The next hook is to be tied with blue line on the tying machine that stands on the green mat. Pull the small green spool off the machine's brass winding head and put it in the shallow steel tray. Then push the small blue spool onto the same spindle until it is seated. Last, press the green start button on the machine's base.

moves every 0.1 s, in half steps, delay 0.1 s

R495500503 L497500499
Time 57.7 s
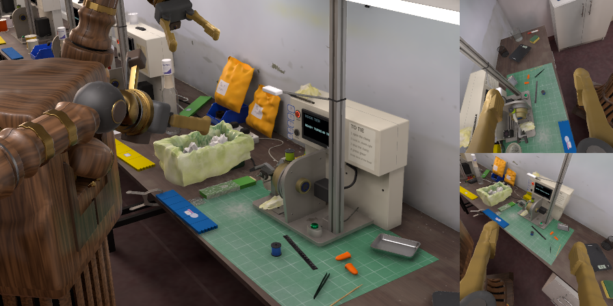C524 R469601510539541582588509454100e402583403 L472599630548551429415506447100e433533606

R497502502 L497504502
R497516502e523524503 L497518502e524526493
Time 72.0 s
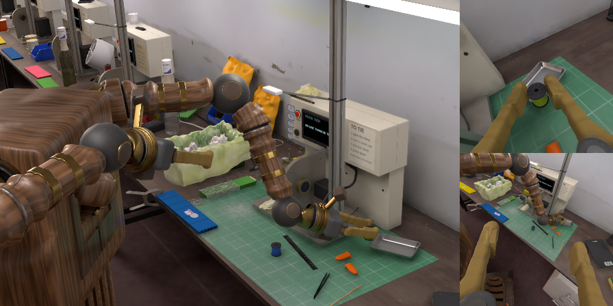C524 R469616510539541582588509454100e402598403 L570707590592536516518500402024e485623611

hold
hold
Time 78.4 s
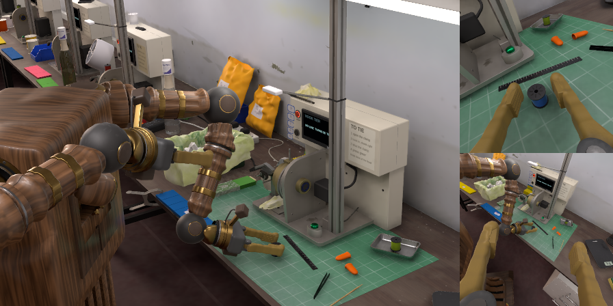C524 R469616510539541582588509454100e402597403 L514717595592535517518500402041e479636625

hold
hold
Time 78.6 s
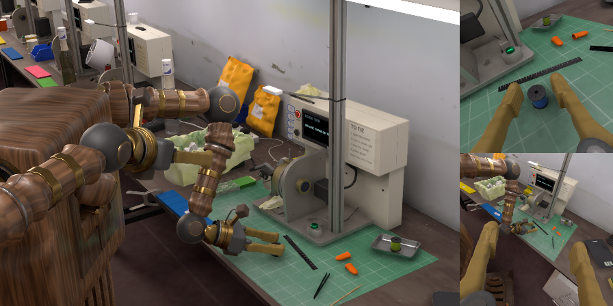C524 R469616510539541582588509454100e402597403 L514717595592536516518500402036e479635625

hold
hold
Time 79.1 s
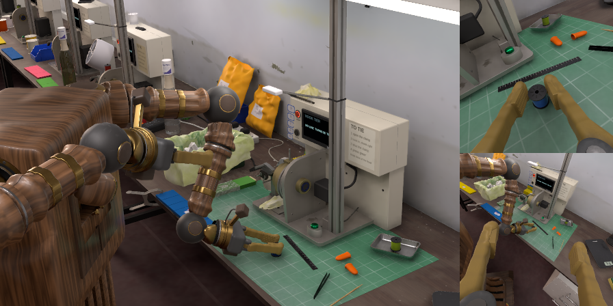C524 R469616510539541582588509454100e402597403 L514717594592536516517500401024e479635625

L494420517495486498500e497442523
L491400533492480498500
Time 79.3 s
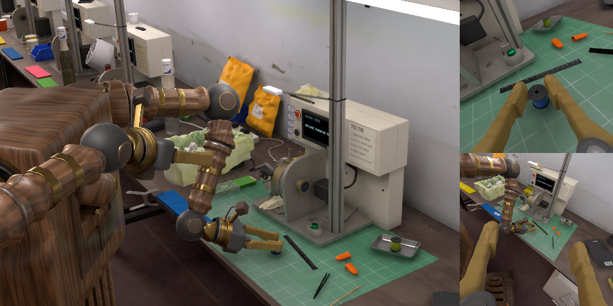C524 R469616510539541582588509454100e402597403 L514714595592536517518500402024e479633627

L490390556491472496500
L491390574488468495500
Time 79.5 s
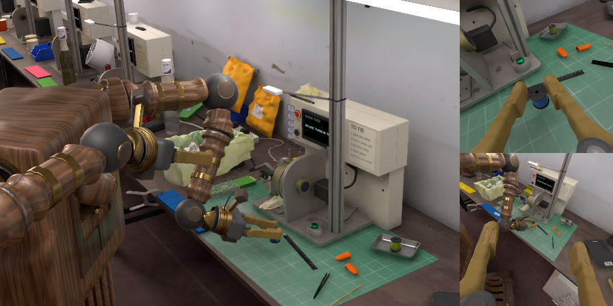C524 R469616510539541582588509454100e402597403 L514706597591536521523497403024e478627630

L492394587490468494500
L494398595489468492500
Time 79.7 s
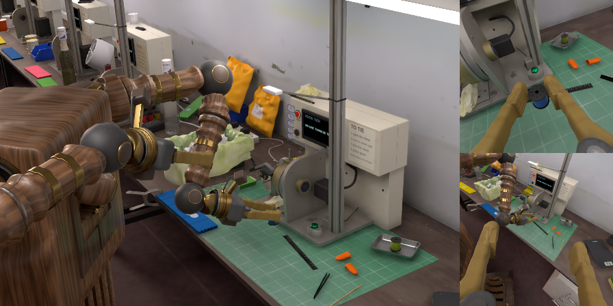C524 R469616510539541582588509454100e402597403 L513696603589536528532494405024e474620637

L497402600489470492500
L501406603489472492500e404456586
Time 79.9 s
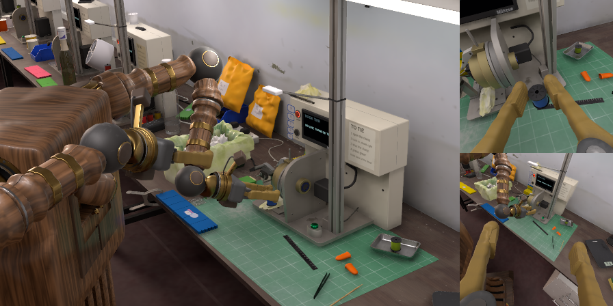C524 R469616510539541582588509454100e402597403 L513687610587536535540490409024e467615646

L505412603492476493500
L509420598492482493500
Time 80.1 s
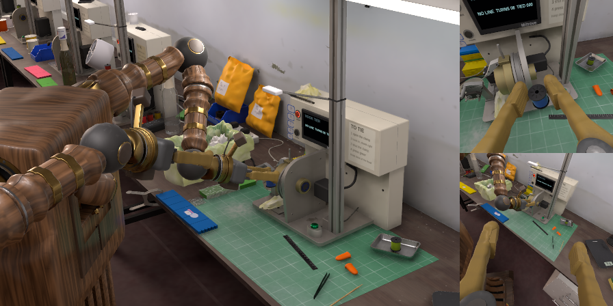C524 R469616510539541582588509454100e402597403 L513679619584536541548486413024e458611655

L514436582493488492500
L513454564494492494500
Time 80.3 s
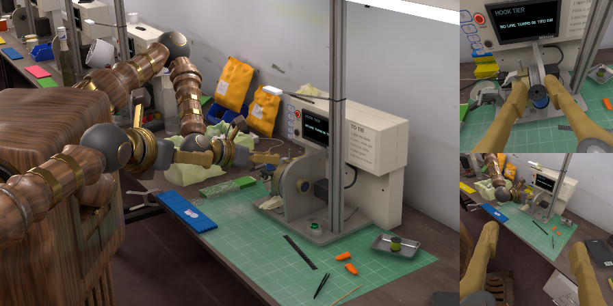C524 R469616510539541582588509454100e402598403 L514672627582536545553483417024e446610663

L509474541
hold
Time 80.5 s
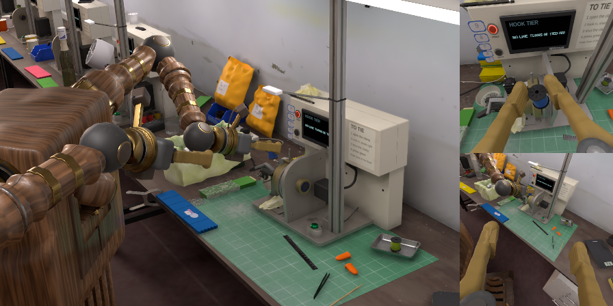C524 R469616511539541582588509454100e402598403 L516668633582535546554480419024e437615669

hold
L493494508
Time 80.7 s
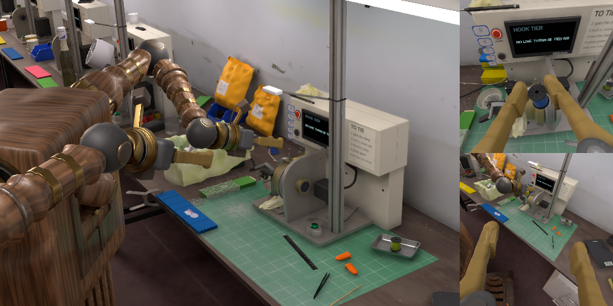C524 R469616510539541582588509454100e402598403 L517667635581535546555479419024e434617670

hold
hold
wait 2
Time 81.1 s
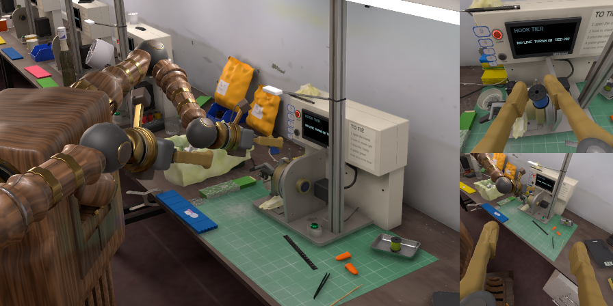C524 R469616510539541582588509454100e402598403 L517667635581535546555479419024e434617670

L493494508
hold
L494494510
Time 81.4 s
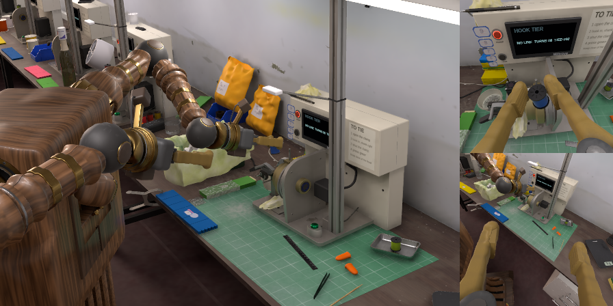C524 R469616510539541582588509454100e402598403 L517667635581535546555479419024e434617670

hold
hold
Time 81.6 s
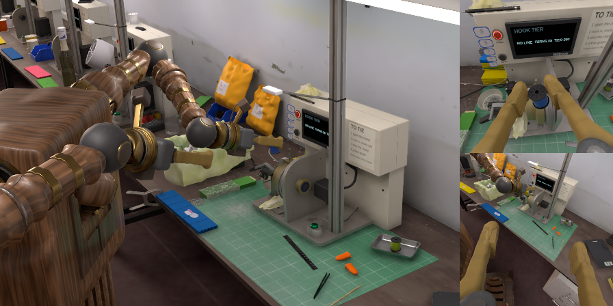C524 R469616510539541582588509454100e402598403 L517667635581535546555479419024e434617670

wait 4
L504496516
L515496526502498499500
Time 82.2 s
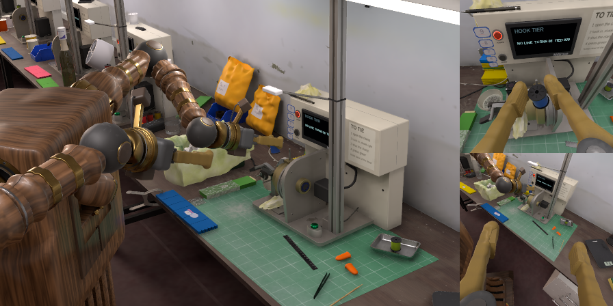C524 R469616510539541582588509454100e402598403 L517667635581535546555479419024e433618670

L528496537
L533496541502500499500
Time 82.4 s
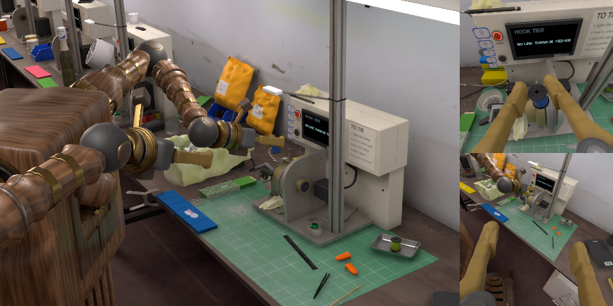C524 R469616510539541582588509454100e402598403 L518667636581535547555479419024e433618670

L531496538502500499500
L523496533
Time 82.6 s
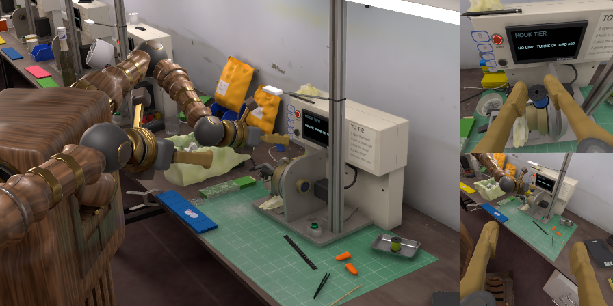C524 R469616510539541582588509454100e402598403 L522667639581534547556480419024e433618670

L511496524502500499500
L502498515
